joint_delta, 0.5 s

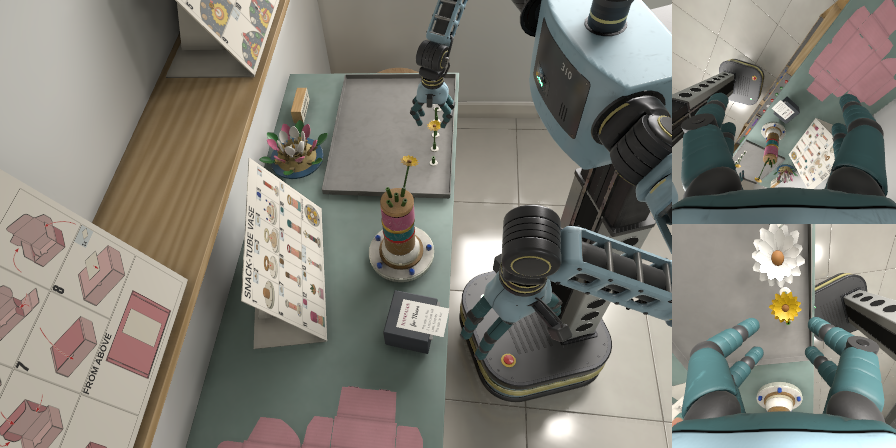R joints 56 93 -108 124 -125 48 72, 248 -375 159, 0 1 -100, -89 45 0, 50, tips 19 -33 131, 19 33 131, -19 33 131, -19 -33 131. L joints 118 87 -90 108 -80 116 39, 369 428 544, 0 0 -100, 96 28 0, 112, tips 19 66 131, 19 -66 131, -19 -66 131, -19 66 131. Torso joints 902. Base. Camera 589 760 1362, 0 -58 -81, -97 20 -14

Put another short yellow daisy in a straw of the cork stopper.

R491492494488488488507501i500500500m500500500r500500500 L500501500501500501500500 B500500500
